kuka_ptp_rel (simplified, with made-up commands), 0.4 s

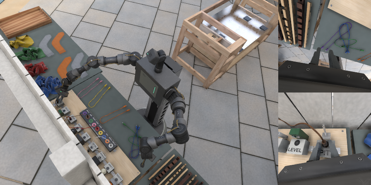R joints 76 43 -109 42 -15 19 -90, 766 -505 70, 69 21 -69, 29 -96 0, 27. L joints 124 42 -139 91 -80 39 -45, 465 429 242, -33 -6 -94, 17 -98 0, 27. Torso joints 775. Base. Camera 923 640 1745, -41 -38 -83, -77 63 9

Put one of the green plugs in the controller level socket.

R: PTP_REL {A1 4.91, A2 5.81, A3 -0.47, A4 10.51, A5 -4.57, A6 -4.00, A7 0.43}
L: PTP_REL {A1 -1.70, A2 0.89, A3 4.66, A4 5.16, A5 1.72, A6 -1.08, A7 10.45}
L: GRIP(31.1)
